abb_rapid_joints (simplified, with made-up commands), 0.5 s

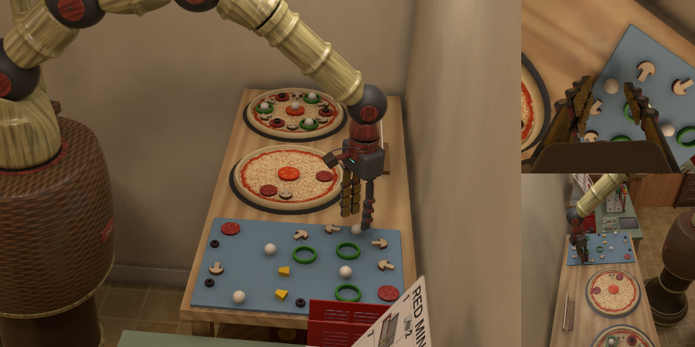R joints -11 47 24 62 0 47 -28, 744 145 59, 1 0 -100, 64 -77 0, 49. Torso joints 335. Base. Camera 828 -1168 1042, -19 81 -56, 97 22 0
MoveAbsJ [-11.5,47.0,24.2,61.6,-0.1,46.5,-28.2], v10, fine, tool0;
g_MoveTo 49.1;
Set_torso [335.4];
Set_base [0.0,0.0,0.0];

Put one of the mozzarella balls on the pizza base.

MoveAbsJ [-11.0,48.6,24.5,60.8,-0.2,45.5,-28.7], v40, fine, tool0;
g_MoveTo 35.1;
